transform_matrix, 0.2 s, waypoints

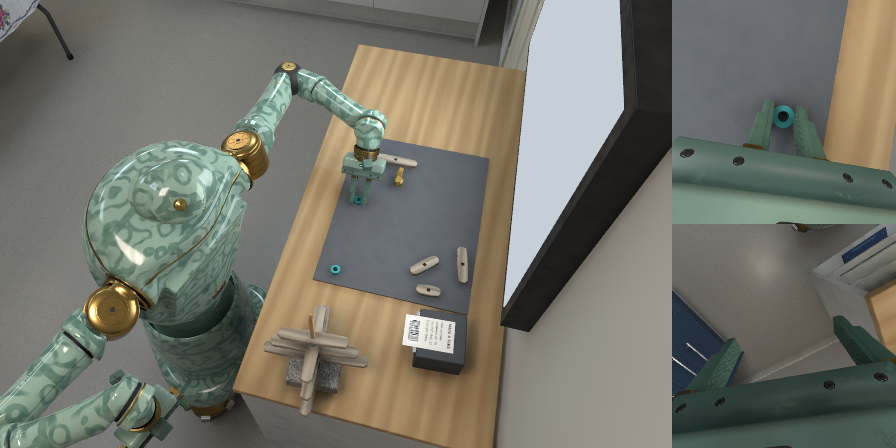R 338 -366 121, 0 0 -100, 9 100 0, 110. L 381 392 23, 11 -50 -86, -97 -23 1, 24. Base. Camera 770 -401 1239, -28 47 -84, 87 49 -1
right matrix: -0.996 0.090 0.000 0.338 0.090 0.996 0.000 -0.366 0.000 0.000 -1.000 0.121; gripper: 0.110
left matrix: 0.206 -0.972 0.113 0.381 -0.834 -0.235 -0.499 0.392 0.512 0.008 -0.859 0.023; gripper: 0.024
base: 0.000 0.000 0.000

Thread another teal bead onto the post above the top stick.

right matrix: -0.996 0.090 0.000 0.338 0.090 0.996 0.000 -0.367 0.000 0.000 -1.000 0.121
left matrix: 0.206 -0.972 0.114 0.384 -0.834 -0.235 -0.499 0.385 0.511 0.008 -0.859 0.050; gripper: 0.000
